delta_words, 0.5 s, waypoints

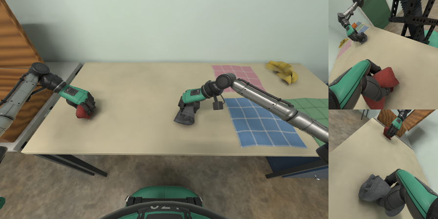R 109 467 346, 0 100 -1, -97 0 26, 20, tips 16 23 125, 21 59 126, 4 58 126, -13 52 122, -28 52 109. L -376 472 349, -1 100 -1, -98 0 20, 19, tips 15 -25 125, 21 -59 126, 4 -59 125, -13 -54 122, -28 -54 109. Base. Head 0 45. Camera 1284, 0 79 61, 100 0 0

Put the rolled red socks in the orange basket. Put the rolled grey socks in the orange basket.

R left 1 up 23 away 1 close 15t500506499i500497499m500498499r501499499l500500500 L up 22 tipaway 0 close 15t500495499i500502499m500500500r500501499l501500500 B500500500
